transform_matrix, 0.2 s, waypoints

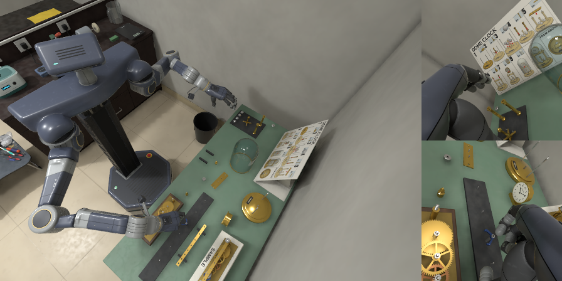R 573 -166 100, -5 2 -100, 56 83 -1, 31, tips 15 15 107, 16 78 108, 6 44 74, -10 40 66, -21 39 60. L 439 418 257, 35 20 -91, -89 -21 -39, 96, tips 15 12 123, 21 -106 124, 4 -106 125, -13 -107 122, -28 -104 102. Base. Camera 780 -259 1108, -27 46 -85, 80 59 7
right matrix: -0.825 0.563 -0.050 0.573 0.563 0.826 0.018 -0.166 0.052 -0.013 -0.999 0.100; gripper: 0.031; thumb: 0.015 0.015 0.107; index: 0.016 0.078 0.108; middle: 0.006 0.044 0.074; ring: -0.010 0.040 0.066; little: -0.021 0.039 0.060
left matrix: 0.276 -0.894 0.352 0.439 -0.955 -0.215 0.203 0.418 -0.106 -0.393 -0.914 0.257; gripper: 0.096; thumb: 0.015 0.012 0.123; index: 0.021 -0.106 0.124; middle: 0.004 -0.106 0.125; ring: -0.013 -0.107 0.122; little: -0.028 -0.104 0.102
base: 0.000 0.000 0.000

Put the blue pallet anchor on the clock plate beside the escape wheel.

right matrix: -0.907 0.419 -0.038 0.583 0.418 0.908 0.016 -0.155 0.041 -0.001 -0.999 0.099; index: 0.016 0.079 0.108
left matrix: 0.276 -0.894 0.353 0.439 -0.955 -0.215 0.203 0.418 -0.106 -0.393 -0.914 0.257
